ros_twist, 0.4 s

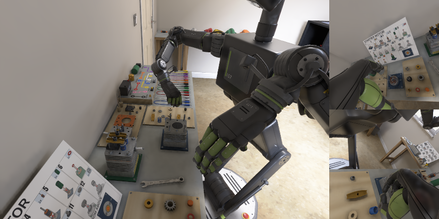R 287 -199 98, 2 9 -100, -36 93 8, 0, tips 18 35 106, 20 54 108, 6 44 67, -10 41 60, -21 40 54. L 405 343 339, 0 0 -100, -100 0 0, 96, tips 15 12 123, 21 -106 124, 4 -106 125, -13 -107 122, -28 -104 102. Base. Camera 629 574 652, -29 -77 -56, -94 34 2

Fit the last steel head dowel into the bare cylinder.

right_twist: {linear: {x: 0.043, y: 0.190, z: 0.070}, angular: {x: 0.11, y: -0.06, z: -0.07}}
right_gripper: {position: 0.000}
right_thumb: {thumb_x: 0.000, thumb_y: 0.000, thumb_z: 0.000}
right_index: {index_x: 0.000, index_y: 0.000, index_z: 0.000}
right_middle: {middle_x: 0.000, middle_y: 0.000, middle_z: 0.000}
right_ring: {ring_x: 0.000, ring_y: 0.000, ring_z: 0.000}
right_little: {little_x: 0.000, little_y: 0.000, little_z: 0.000}
left_twist: {linear: {x: 0.000, y: 0.001, z: 0.000}, angular: {x: 0.00, y: 0.00, z: 0.00}}
left_gripper: {position: 0.096}
left_thumb: {thumb_x: 0.000, thumb_y: 0.000, thumb_z: 0.000}
left_index: {index_x: 0.000, index_y: 0.000, index_z: 0.000}
left_middle: {middle_x: 0.000, middle_y: 0.000, middle_z: 0.000}
left_ring: {ring_x: 0.000, ring_y: 0.000, ring_z: 0.000}
left_little: {little_x: 0.000, little_y: 0.000, little_z: 0.000}
cmd_vel: {linear: {x: 0.000, y: 0.000}, angular: {z: 0.000}}
